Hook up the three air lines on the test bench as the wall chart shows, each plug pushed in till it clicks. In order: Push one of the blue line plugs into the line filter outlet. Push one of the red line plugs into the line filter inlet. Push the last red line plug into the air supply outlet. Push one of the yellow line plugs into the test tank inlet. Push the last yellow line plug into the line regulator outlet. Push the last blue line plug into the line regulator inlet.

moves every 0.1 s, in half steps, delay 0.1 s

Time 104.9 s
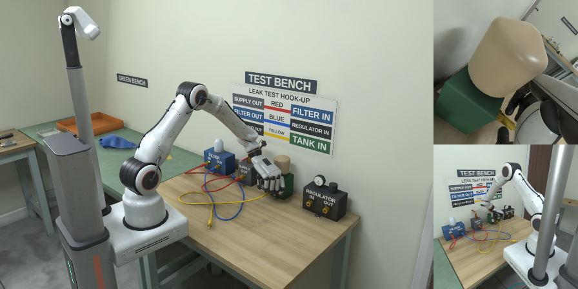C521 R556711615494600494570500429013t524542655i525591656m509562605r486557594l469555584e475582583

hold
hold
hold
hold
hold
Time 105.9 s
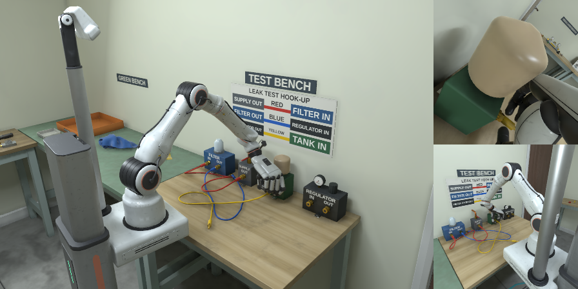C521 R556711615494600494570500429013t524542655i525591656m509562605r486557594l469555584e475582583

hold
hold
R498472496
R494446494500502500500
R482436490500512500500
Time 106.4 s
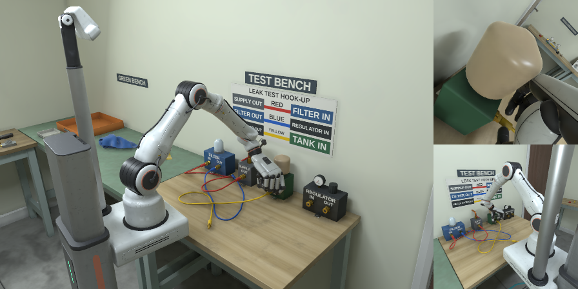C521 R556705615495600494570500428013t524542655i525591656m509562605r486557594l469555584e474579581

R468450483500522500500
R462466479500530500500
R459482477500536500500
R459492477500538500500
R457498477500536502500
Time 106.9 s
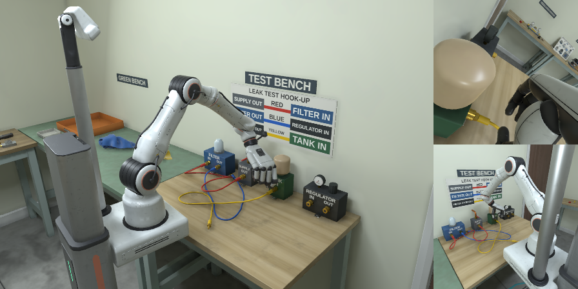C521 R546697610495600497547500412013t524542655i525591656m509562605r486557594l469555584e470575578

R457500477500536502500
R457502477500536500500
R457504477500538500500
R457506477500538502500
R457506477500536502500
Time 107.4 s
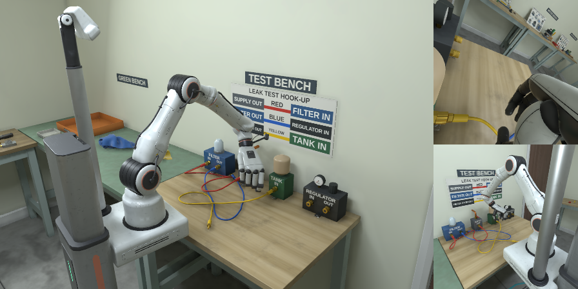C521 R535698604495600499514500401013t524542655i525591656m509562605r486557594l469555584e469574577

R457504477500536502500
R457504475500536500500
R459506475498538500500
R459506477498536502500
R459504477500536502500
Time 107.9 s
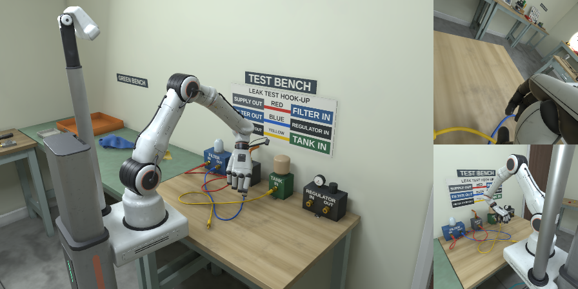C521 R525699599496600500483500401013t524542655i525591656m509562605r486557594l469555584e469573576

R459504475500536500500
R457504475500538500500
R459504477500538500500
R459504477500536502500
R459502477500536502500
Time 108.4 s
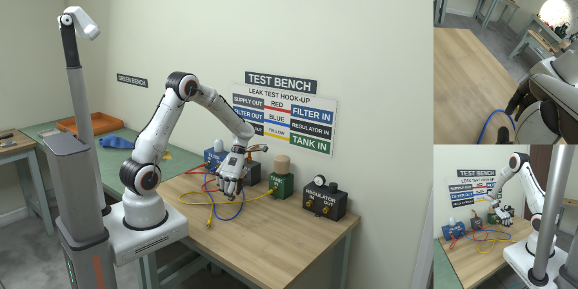C521 R512701593498600501448500415013t524542655i525591656m509562605r486557594l469555584e468570571

R459504475500536500500
R459504475500536500500
R459504477500536502500
R461506477500536502500
R461508477500536500500
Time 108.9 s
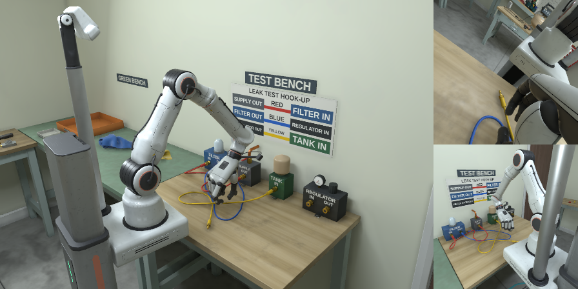C521 R502702587499600501424500435013t524542655i525591656m509562605r486557594l469555584e467568567

R461508477500536500500
R461510477500536502500
R461510477500536502500
R463512477500534502500
R466512479500530500500
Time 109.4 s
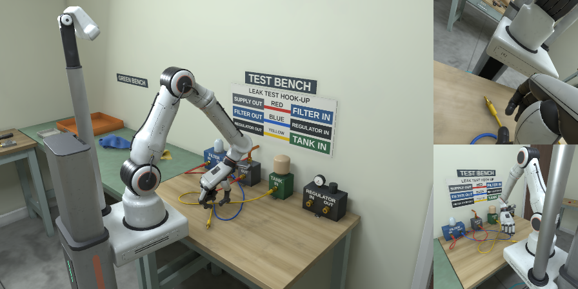C521 R491706581499600501405500468013t524542655i525591656m509562605r486557594l469555584e465564560

R472512483500526500500
R474512485500518502500
R478510487500510502500
R486506492
hold
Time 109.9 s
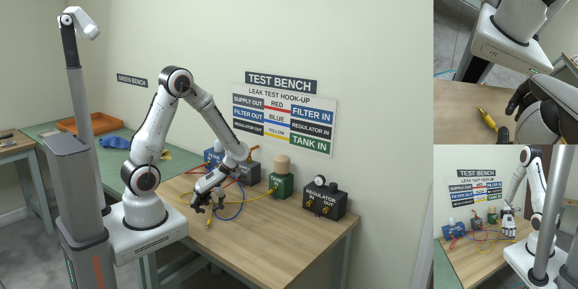C521 R485709578499600500402499482013t524542655i525591656m509562605r486557594l469555584e464563557

hold
hold
hold
hold
R500500500
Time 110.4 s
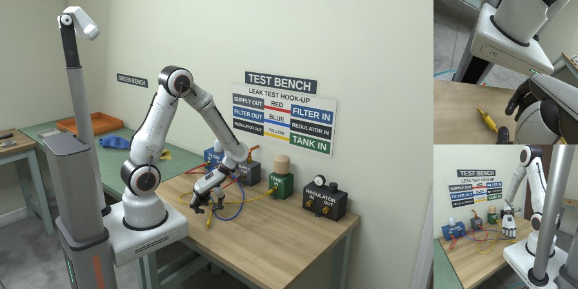C521 R485709578499600500402499482013t524542655i525591656m509562605r486557594l469555584e464563557

hold
hold
hold
hold
hold
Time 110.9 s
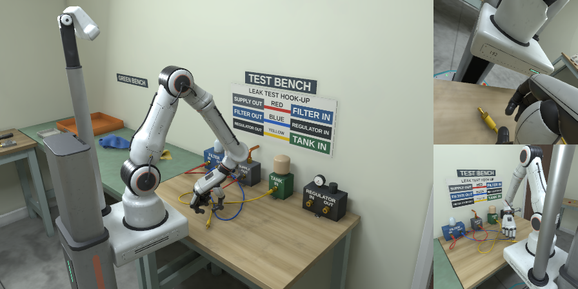C521 R485709578499600500402499482013t524542655i525591656m509562605r486557594l469555584e464563558

hold
hold
hold
hold
hold
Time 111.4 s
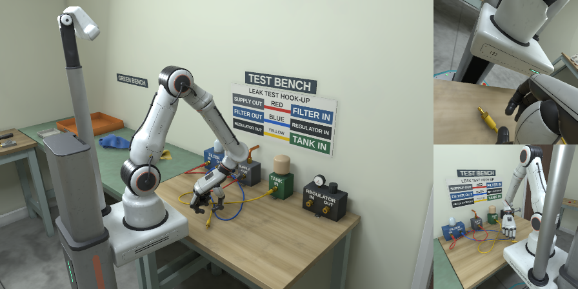C521 R485709578499600500402499482013t524542655i525591656m509562605r486557594l469555584e464563558

hold
hold
hold
hold
hold
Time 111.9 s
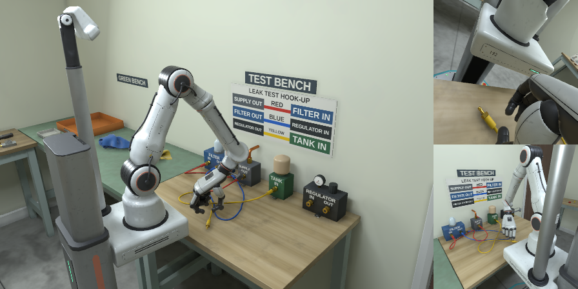C521 R485709578499600500402499482013t524542655i525591656m509562605r486557594l469555584e464563558

hold
hold
hold
hold
hold
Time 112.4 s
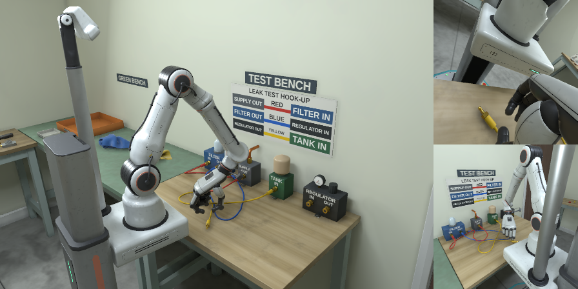C521 R485709578499600500402499482013t524542655i525591656m509562605r486557594l469555584e464563558

hold
hold
hold
R498512490502510502500
R498524480502520506500
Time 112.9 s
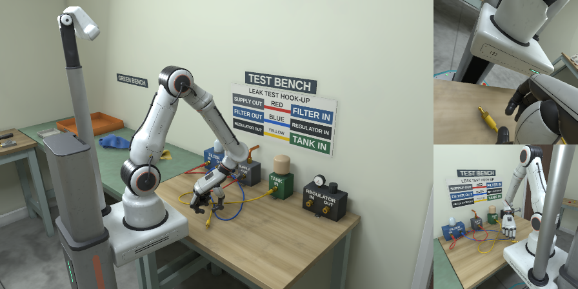C521 R485710577499600500401499485013t524542655i525591656m509562605r486557594l469555584e465564557

R499534476502524508500
R500536480502524508500
R500534486502518504500
R500528492502510502500
R498520498
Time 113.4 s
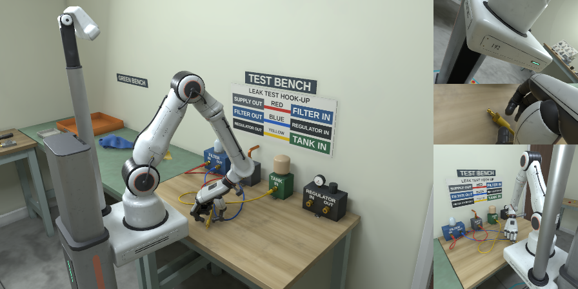C521 R485719573493600502400493502013t524542655i525591656m509562605r486557594l469555584e474568556

R498514500
hold
hold
Rt500502501i500497500
R498502498t500504500i500495500
Ri500495500
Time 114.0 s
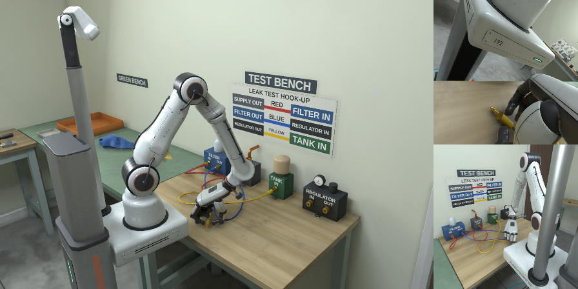C521 R485721573493600503400493503010t524544654i525589657m509562605r486557594l469555584e476570557

Ri500495500
Rt500502501i500495500
Rt500502501i501495500
Rt500503501i501495500
Rt500503500i501495500
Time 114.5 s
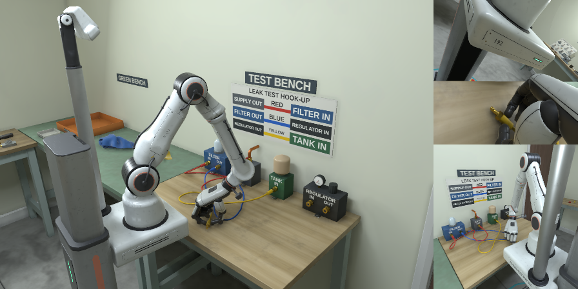C521 R485721573493600503400493503003t524548654i526583657m509562605r486557594l469555584e476570557

Rt500499500i500499500
Rt501505498i501495497m500500498r500500498l501501499
Rt502511495i502490494m500500495r500500496l501501496
Rt502515493i502486492r500500496
Rm500500495r500500496l501501496
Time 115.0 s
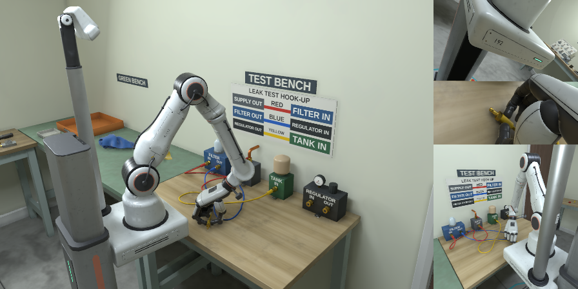C521 R485721573493600503400493503000t525550653i526580655m509562601r486557590l470556581e477570557

Rt502515494i503486493m500500496r500500496l501501497
Ri503486493m500500496r500500496l501501497
Rm500500496r499501496l500501497
Rm500500496r499501496l500501497
R498502500m500500496r500501496l500501497
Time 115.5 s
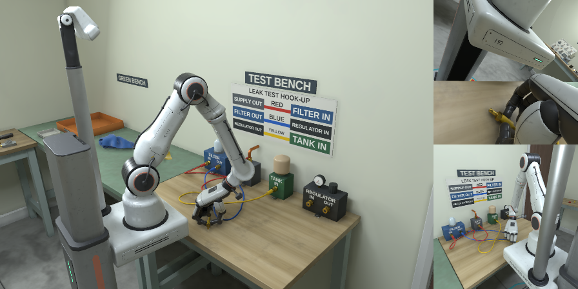C521 R484721573493600503400493503000t524550653i527580656m509562594r486558584l470558576e477570557

Rm500501496r500501496l500501497
hold
Rm500502498r499502498
hold
hold
R498478498500496500500
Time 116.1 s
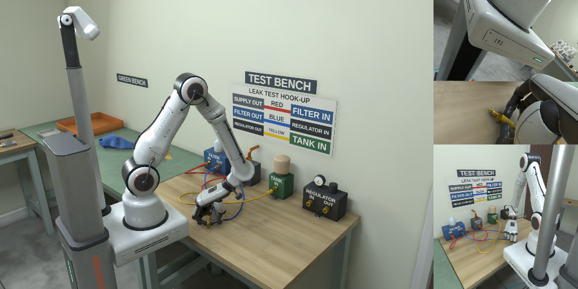C521 R484721573493600503400493503001t524550653i527580656m509564589r486560580l469559573e477570557

R500452498500490500500
R504436500500480498500
R510436498500470498500
R524440497500464500500
R538450493498462500500
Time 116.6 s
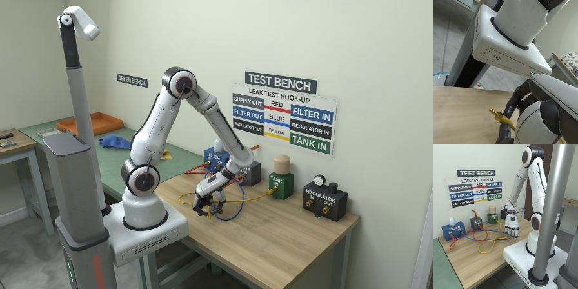C521 R487706573494600503402494482001t524550654i527580656m509564589r486560580l469559573e466563555

R550464491498462500500
R558478489498462500500
R562490487498462500500
R564498487498462498500
R564504487498462498500
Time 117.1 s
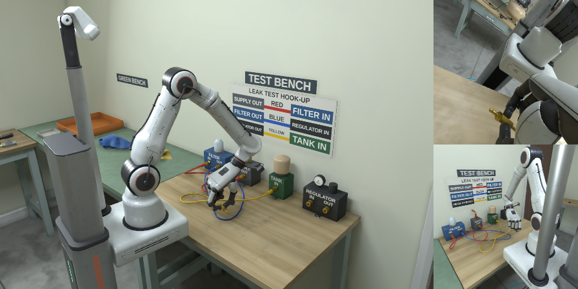C521 R502701570493600501414495449001t524550654i527580656m509564589r486560580l469559573e469565557

R566504488498462498500
R566504488498462498500
R566504488500462496500
R564504487500462496500
R564504487500462496500
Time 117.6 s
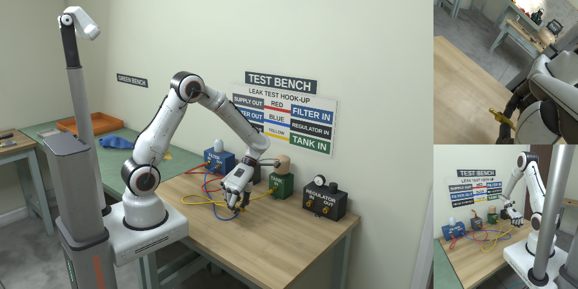C521 R520702566494600499437496422001t524550654i527580656m509564589r486560580l469559573e474570561

R566504488500462496500
R566504486500462496500t504515494r500501499
R566502488500462498500
R564502487500462498500
R566504488500462496500
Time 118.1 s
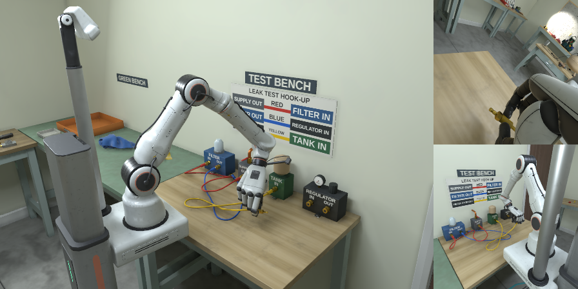C521 R538703563495600498468497405000t525550654i527580656m509564589r486561579l469559573e478573562

R566502486500462496500
R566502486500462496500
R566502486500462496500
R566502488500462498500
R566502488502462498500
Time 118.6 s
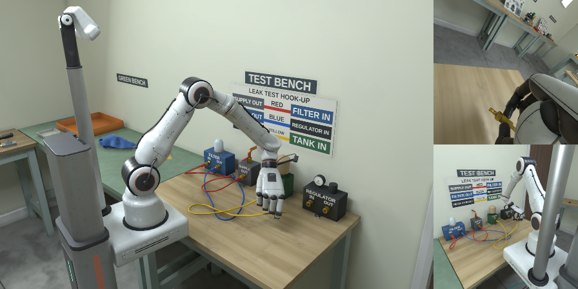C521 R557704560496600498502498400000t525550654i527580656m509564589r486561579l469559573e482575561

R566502486502462496500
R566502486500462496500
R566502488500462498500
R566504488502462498500
R566504490502462496500
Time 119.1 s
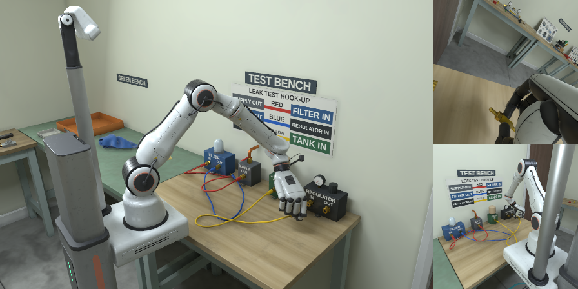C521 R573705557496600498534499406000t525550654i527580656m509564589r486561579l469559573e485577559

R566504494500464496500
R566508500500462498500
R564510505502462498500
R554512511502466498500
R544512517502474496500
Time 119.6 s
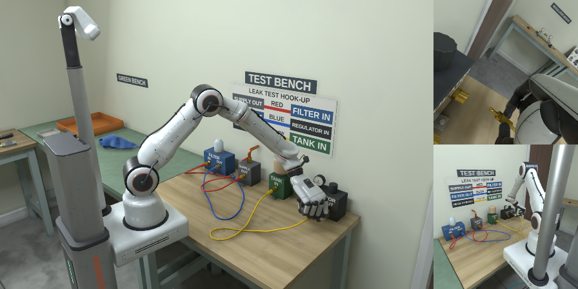C521 R592708557496600498566501425000t525550654i527580656m509564589r486561579l469559573e491581556

R534514519500482496500
R524512521
R512506514
R504500504502498498500
hold
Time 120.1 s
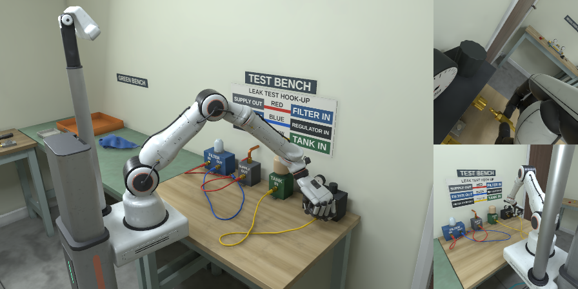C521 R598711561497600498571500430000t525550654i527580656m509564589r486561579l469559573e494585557

hold
hold
R498498500
hold
R496496500
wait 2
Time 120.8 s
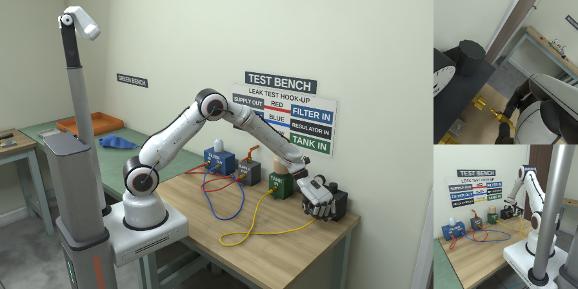C521 R598711561498600498572501430000t525550654i527580656m509564589r486561579l469559573e493584557

R500498500
hold
R500498502496500502500
R504498504490498508500
R506498506490498510500
R506498506
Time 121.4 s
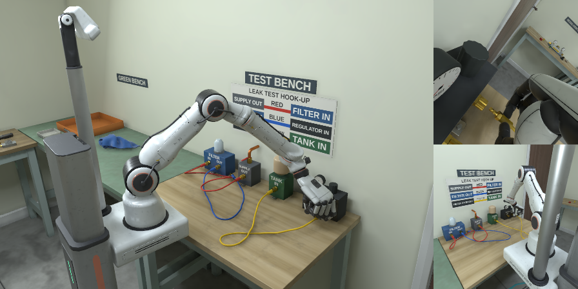C521 R598711561495600495572500431000t525550654i527580656m509564589r486561579l469559573e495586558

R504498506498498502500
R502498504
R502496504
R504496504
R504498506
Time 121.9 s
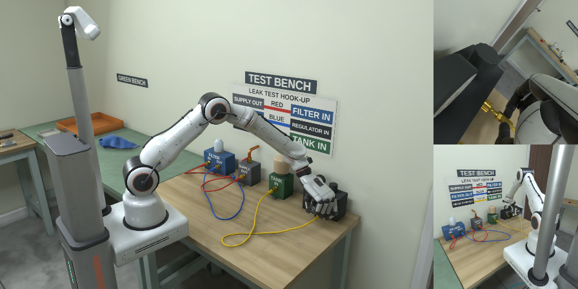C521 R600711563492599492573500431000t525550654i527580656m509564589r486561579l469559573e496589560

R504500506
hold
R504496504
hold
hold
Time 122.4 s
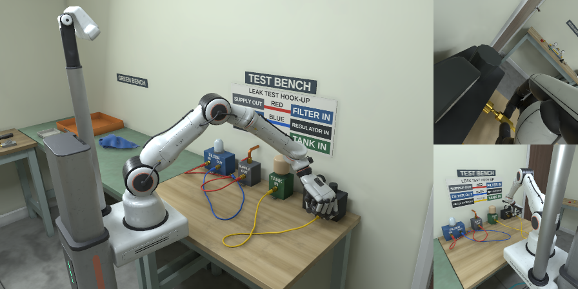C521 R600711563492599492573500431000t524550654i527580656m509564589r486561579l469559573e497589560

hold
R498496502
R494496498
R492496494500500500500
R492498492
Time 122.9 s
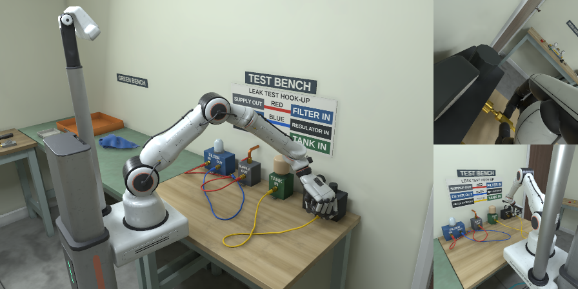C521 R600711563493599492573500431000t525550654i527580656m509564589r486561579l469559573e496588559

hold
R496498498
hold
hold
R500496500496502504500
R500496500494506506500
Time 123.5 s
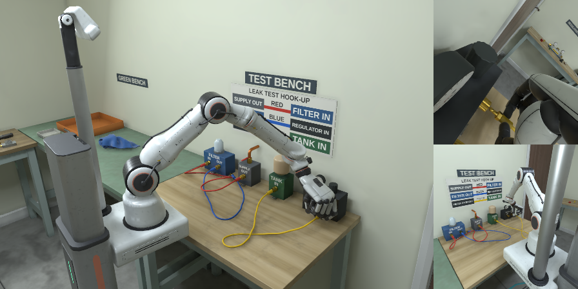C521 R599711562491599491572500431000t525550654i527580656m509564589r486561579l469559573e496589559

R500498502496504504500
R500500502t504515493
hold
R502498502
R502496502
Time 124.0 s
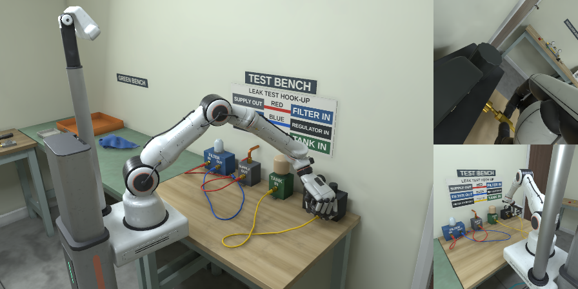C521 R599711562489599490571500429001t526550654i527580656m509564589r486561579l469559573e497591561

R502498504
R502498504
R504498506
hold
hold
